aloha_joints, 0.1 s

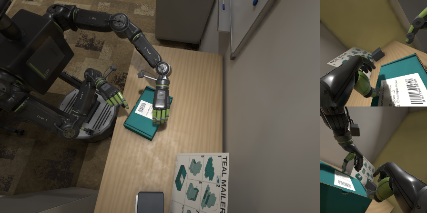R joints 46 6 -68 113 -52 -108 60, 507 -45 930, 76 -34 -55, 51 -22 83, 29, tips 15 16 124, 15 77 125, 7 44 74, -10 40 66, -21 39 59. L joints 96 13 -110 44 -8 45 103, 661 -31 911, 14 -46 -88, -27 84 -48, 57, tips 7 -7 123, 21 -79 125, 4 -80 125, -12 -80 121, -28 -82 109. Torso joints 288. Base. Camera 747 -278 1689, -11 36 -93, 93 38 4
[1.675, 0.225, -1.925, 0.763, -0.142, 0.782, 1.802, 0.59, 0.007, -0.007, 0.123, 0.021, -0.079, 0.125, 0.004, -0.080, 0.125, -0.012, -0.080, 0.121, -0.028, -0.082, 0.109, 0.809, 0.111, -1.195, 1.971, -0.913, -1.891, 1.047, 0.30, 0.015, 0.016, 0.124, 0.015, 0.077, 0.125, 0.007, 0.044, 0.074, -0.010, 0.040, 0.066, -0.021, 0.039, 0.059, 0.288, 0.000, 0.000, 0.000]

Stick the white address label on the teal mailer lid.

[1.728, 0.353, -1.942, 1.055, -0.156, 0.628, 1.825, 0.55, 0.013, -0.013, 0.124, 0.021, -0.079, 0.125, 0.004, -0.080, 0.125, -0.012, -0.080, 0.121, -0.028, -0.082, 0.109, 0.789, 0.205, -1.096, 2.082, -0.790, -1.817, 1.000, 0.41, 0.015, 0.009, 0.124, 0.015, 0.084, 0.125, 0.007, 0.044, 0.074, -0.010, 0.040, 0.066, -0.021, 0.039, 0.058, 0.289, 0.000, 0.000, 0.000]
